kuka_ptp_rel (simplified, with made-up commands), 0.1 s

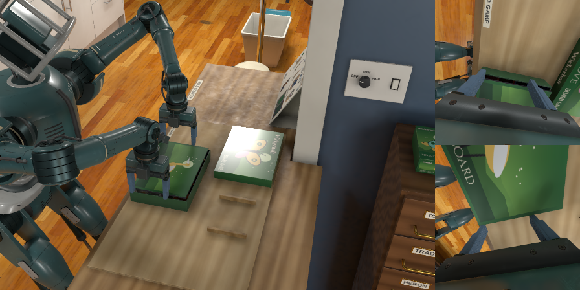R joints 114 24 -112 108 -71 75 -14, 400 -66 68, -2 -2 -100, 100 0 -2, 90. L joints 129 43 -131 117 -70 70 150, 400 202 69, 0 3 -100, 100 0 0, 90. Torso joints 347. Base. Camera 846 -1043 992, -20 79 -58, 97 25 1

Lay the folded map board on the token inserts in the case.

R: PTP_REL {A1 -0.03, A2 -0.02, A3 -0.02, A4 0.06, A5 -0.05, A6 -0.05, A7 0.08}
R: GRIP(90.2)
L: GRIP(90.1)
